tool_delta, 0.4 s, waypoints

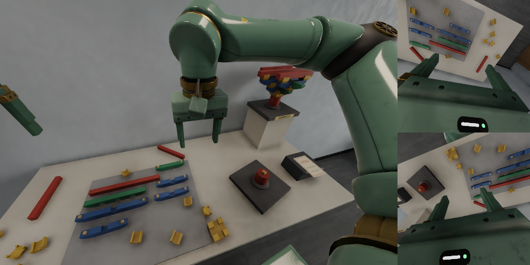R 1 221 253, 0 100 0, -98 0 -21, 74. L -389 159 193, 0 100 0, -92 0 -39, 110. Base. Head -23 38. Camera 598, 0 62 79, 100 0 0

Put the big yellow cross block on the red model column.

R532485594500499549500 L500500500
